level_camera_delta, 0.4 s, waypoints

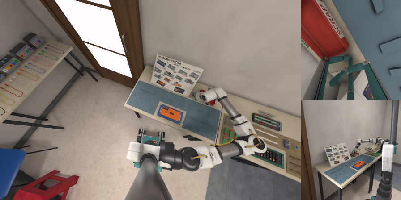R 438 939 400, 8 92 38, -99 12 -9, 28, tips 0 -9 200, -38 -22 122, -8 4 200. Base. Camera 948, -1 93 36, 100 1 0

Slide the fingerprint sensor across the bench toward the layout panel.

R495501490497502492499t500500500i499500501m504502499 B500499500
